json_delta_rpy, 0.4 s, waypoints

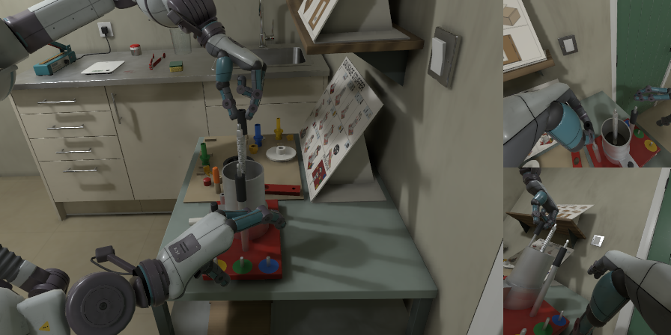R 822 -255 974, 54 51 -67, 63 28 72, 119, tips 21 -14 152, 30 130 154, 6 130 154. L 808 17 1120, -4 -34 -94, -99 16 -2, 4, tips 22 -42 153, 24 -75 154, 9 -56 78. Base. Camera 875 -734 1419, -6 86 -51, 100 4 -6

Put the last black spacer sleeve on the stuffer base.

{"right": {"position": {"x": 0.3, "y": 0.3, "z": -0.3}, "rotation": {"roll": -0.1, "pitch": 0.1, "yaw": -0.2}, "thumb": {"thumb_x": -0.1, "thumb_y": 0.1, "thumb_z": 0.0}, "index": {"index_x": 0.0, "index_y": -0.1, "index_z": 0.0}, "middle": {"middle_x": -0.1, "middle_y": -0.1, "middle_z": 0.0}}, "left": {"position": {"x": 0.5, "y": 0.3, "z": -54.1}, "rotation": {"roll": 0.7, "pitch": 0.5, "yaw": 0.3}, "grip": 0.00, "thumb": {"thumb_x": 1.7, "thumb_y": -14.2, "thumb_z": -4.5}, "index": {"index_x": 2.3, "index_y": 14.8, "index_z": -4.8}, "middle": {"middle_x": 0.0, "middle_y": 0.0, "middle_z": -0.1}}, "base": {"forward": 0.6, "left": 0.1, "turn_left": 0.0}}
